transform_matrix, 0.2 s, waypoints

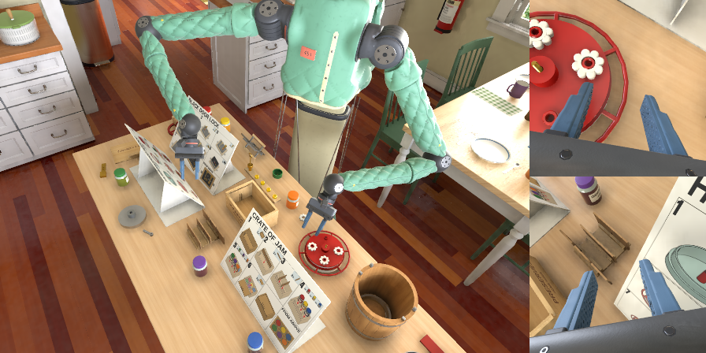R 652 -327 998, 61 29 -74, 42 -91 0, 46. L 580 190 858, 65 -14 -75, -21 -98 0, 52. Base. Camera 1440 302 2053, -64 -25 -73, -41 91 5
right matrix: 0.671 0.424 0.608 0.652 0.311 -0.906 0.288 -0.327 0.673 -0.004 -0.740 0.998; gripper: 0.046
left matrix: 0.734 -0.210 0.646 0.580 -0.160 -0.978 -0.137 0.190 0.660 -0.002 -0.751 0.858; gripper: 0.052
base: 0.000 0.000 0.000

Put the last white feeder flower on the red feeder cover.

right matrix: 0.671 0.424 0.608 0.652 0.311 -0.906 0.288 -0.327 0.673 -0.005 -0.740 0.999
left matrix: 0.721 -0.278 0.634 0.543 -0.211 -0.961 -0.181 0.168 0.660 -0.003 -0.752 0.853; gripper: 0.055
